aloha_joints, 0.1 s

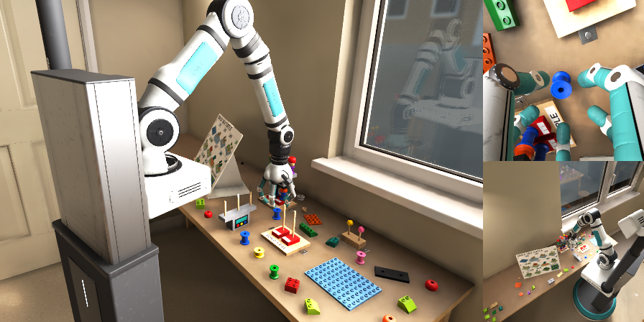R joints 12 36 119 0 25 -103, 498 -96 74, 0 0 -100, 0 100 0, 62, tips 0 -38 146, 37 -12 147, 23 32 146, -23 32 147, -37 -12 147. Torso joints 686. Base. Camera -378 -687 619, 71 62 -35, 66 -75 1
[0.217, 0.629, 2.072, 0.003, 0.440, -1.792, 0.39, 0.000, -0.038, 0.146, 0.037, -0.012, 0.147, 0.023, 0.032, 0.146, -0.023, 0.032, 0.147, -0.037, -0.012, 0.147, 0.686, 0.000, 0.000, 0.000]

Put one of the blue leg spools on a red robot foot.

[0.218, 0.636, 2.069, 0.004, 0.435, -1.792, 0.38, 0.000, -0.037, 0.146, 0.035, -0.011, 0.147, 0.022, 0.030, 0.146, -0.022, 0.030, 0.147, -0.036, -0.011, 0.147, 0.686, 0.000, 0.000, 0.000]
